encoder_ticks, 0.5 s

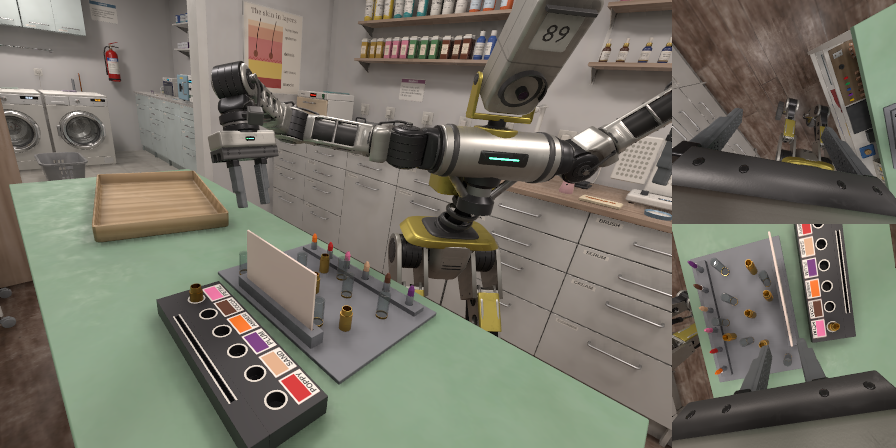R joints 83 110 -65 94 -71 97 -52, 279 -553 194, 25 21 -94, 66 -75 1, 36. L joints -17 136 46 110 138 -92 46, 337 222 305, 0 0 -100, 0 -100 0, 110. Torso joints 326. Base. Camera 884 -457 398, -92 9 -37, 6 99 9
2994,3298,1311,3117,1245,3149,1452,36,1859,3594,2567,3295,3616,1005,2571,110,326,0,0,2048

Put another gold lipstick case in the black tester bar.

3047,3431,1107,3258,1318,3030,1254,36,1858,3593,2567,3297,3615,1007,2571,110,327,0,0,2048
